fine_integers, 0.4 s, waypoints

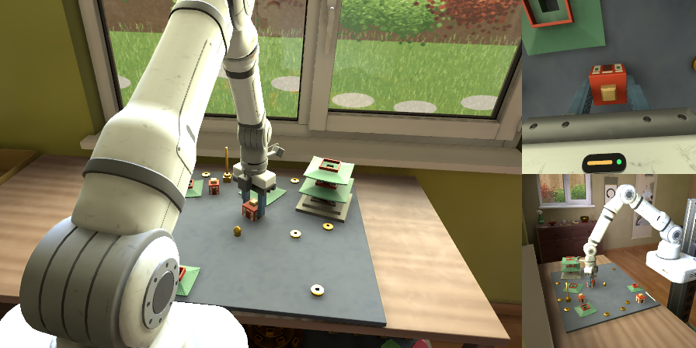R 591 -83 42, 0 0 -100, -59 -81 0, 43. Base. Camera -159 -167 600, 86 7 -51, 10 -99 2
59125,-8337,4173,29855,-9703,7,4349,0,0,0

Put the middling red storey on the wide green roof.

60347,-11437,11454,30552,-7199,30,3762,-9,0,0
